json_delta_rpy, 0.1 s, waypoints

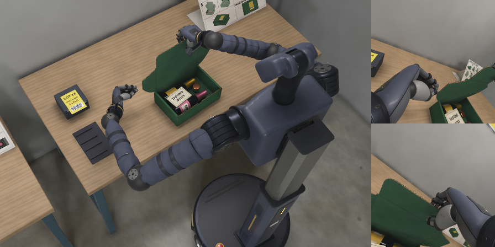R 598 55 1094, 31 5 -95, 94 14 32, 26, tips 15 26 124, 21 67 125, 4 67 125, -12 68 122, -28 70 110. L 558 320 978, 15 -93 -34, -99 -16 0, 0, tips 14 -42 124, 22 -51 125, 4 -50 125, -13 -51 122, -28 -53 109. Base. Camera -468 717 2502, 43 -28 -86, -50 -87 4

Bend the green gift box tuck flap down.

{"right": {"position": {"x": 0.1, "y": 0.0, "z": 0.8}, "rotation": {"roll": 0.0, "pitch": -0.5, "yaw": 0.5}, "grip": 0.22, "thumb": {"thumb_x": 0.0, "thumb_y": 4.0, "thumb_z": 0.0}, "index": {"index_x": 0.0, "index_y": -4.0, "index_z": 0.0}, "middle": {"middle_x": 0.0, "middle_y": -4.0, "middle_z": 0.0}, "ring": {"ring_x": 0.0, "ring_y": -5.0, "ring_z": 0.0}, "little": {"little_x": 0.0, "little_y": -4.0, "little_z": 0.0}}, "left": {"position": {"x": 0.1, "y": -0.1, "z": 0.0}, "rotation": {"roll": 0.0, "pitch": 0.0, "yaw": 0.5}, "grip": 0.01, "thumb": {"thumb_x": 0.3, "thumb_y": -2.0, "thumb_z": -1.5}, "index": {"index_x": -0.7, "index_y": 2.3, "index_z": -0.9}, "middle": {"middle_x": 0.1, "middle_y": 0.7, "middle_z": -0.3}, "ring": {"ring_x": 0.0, "ring_y": -0.7, "ring_z": 0.0}, "little": {"little_x": 0.1, "little_y": 0.0, "little_z": 0.0}}, "base": {"forward": -0.1, "left": 0.0, "turn_left": 0.0}}
